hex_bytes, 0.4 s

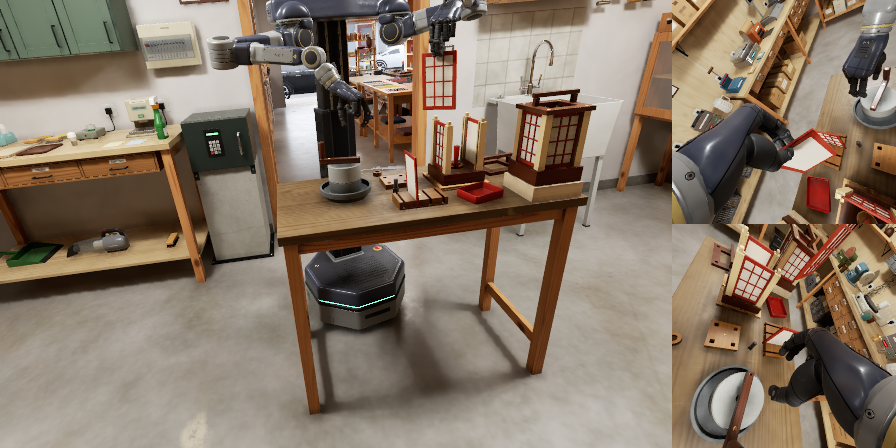R 41 241 1267, 0 100 0, 96 0 -28, 50, tips 15 14 124, 24 79 125, 6 80 126, -10 40 66, -21 40 59. L 303 46 1230, -2 100 -2, 60 3 80, 1, tips 15 -37 124, 23 -53 125, 6 -52 125, -11 -43 56, -22 -42 51. Base. Camera 1303, -3 43 90, 100 8 0

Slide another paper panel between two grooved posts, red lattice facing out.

803805800800800800799800800800800800800800800800800800800800800800611BF18178267D81CEFFF800800800800800800800800800800800800800800800800800800
